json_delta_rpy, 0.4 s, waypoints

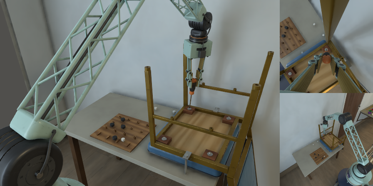R 603 -733 283, 9 0 -100, 3 -100 0, 32. Base. Camera -447 -189 803, 87 -20 -44, -25 -97 -6

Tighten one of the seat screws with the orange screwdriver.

{"arm": {"position": {"x": 1.0, "y": 4.1, "z": -3.1}, "rotation": {"roll": 4.0, "pitch": 1.7, "yaw": -38.5}, "grip": 0.00}, "base": {"forward": 0.1, "left": 0.1, "turn_left": 0.0}}
